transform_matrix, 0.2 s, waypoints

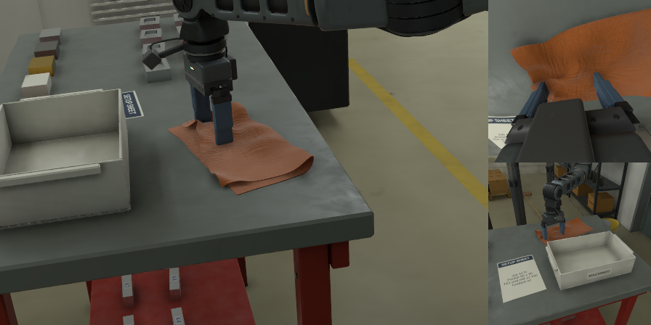R 630 -608 875, 0 -1 -100, 52 86 -1, 89. Camera 1514 144 1345, -71 -56 -42, -59 81 -8
matrix: -0.856 0.517 -0.005 0.630 0.517 0.856 -0.008 -0.608 0.000 -0.010 -1.000 0.875; gripper: 0.089

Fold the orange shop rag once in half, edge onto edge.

matrix: -0.857 0.516 -0.007 0.630 0.516 0.857 -0.005 -0.606 0.003 -0.008 -1.000 0.878; gripper: 0.090
